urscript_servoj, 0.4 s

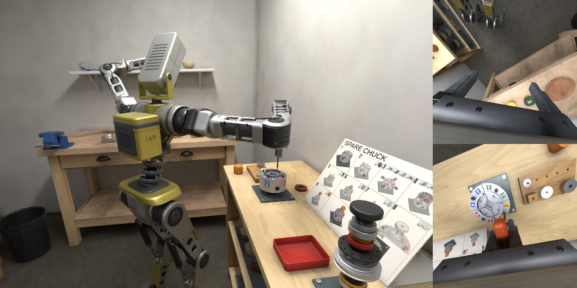R joints 62 86 -54 112 90 -98 74, 358 -417 174, 1 -1 -100, 76 65 0, 15. L joints -3 131 30 101 136 -101 29, 331 316 410, 0 0 -100, 0 100 0, 110. Torso joints 434. Base. Camera -552 -799 509, 74 60 -28, 62 -78 -3
servoj([1.0886, 1.4985, -0.9477, 1.9475, 1.5766, -1.7060, 1.2967]) # right
rq_move(220) # right
servoj([-0.0583, 2.2930, 0.5250, 1.7708, 2.3811, -1.7591, 0.5047]) # left
rq_move(0) # left
set_torso([0.434])
set_base([0.000, 0.000, 0.0000])

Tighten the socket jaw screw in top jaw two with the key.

servoj([1.0830, 1.5016, -0.9331, 1.9427, 1.5933, -1.7041, 0.3486]) # right
rq_move(255) # right
servoj([-0.0587, 2.2891, 0.5221, 1.7789, 2.3776, -1.7528, 0.5075]) # left
set_torso([0.437])
set_base([0.000, 0.000, 0.0003])
